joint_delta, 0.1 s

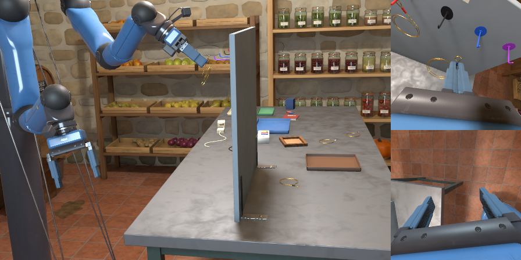R joints 42 1 115 3 -95 -146, 403 -491 983, 29 -20 -94, -93 -28 -23, 94. L joints -44 53 69 -33 -85 -129, 684 -192 1256, 76 4 -65, 20 -96 18, 4. Torso joints 785. Base. Camera 1017 -1584 1394, -24 94 -24, 97 24 -5

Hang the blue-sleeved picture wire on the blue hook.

R500500501500500500500 L493532464505525432496 B500500500
